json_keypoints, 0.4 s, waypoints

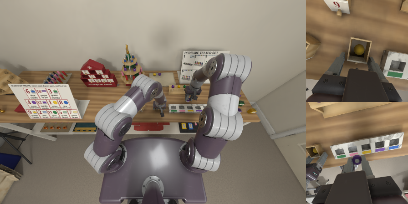R 452 -270 156, 0 0 -100, 0 -100 0, 28. L 444 -52 28, 25 0 -97, -1 -100 0, 72. Base. Head 0 57. Camera 14 -2 788, 54 0 -84, 0 -100 0
{"right": {"points": [451.6, -269.3, 275.9, 451.5, -245.9, 155.8, 451.5, -293.6, 156.0]}, "left": {"points": [413.6, -52.7, 144.6, 443.3, -98.2, 28.2, 444.1, -6.6, 28.6]}, "base": [0.0, 0.0, 0.000], "head": [-0.001, 0.994]}

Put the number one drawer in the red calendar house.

{"right": {"points": [450.3, -268.5, 276.6, 450.9, -259.2, 156.5, 451.0, -279.2, 156.6]}, "left": {"points": [412.8, -52.0, 144.9, 443.4, -68.3, 28.9, 443.5, -36.0, 28.9]}, "base": [-0.5, 0.1, 0.000]}
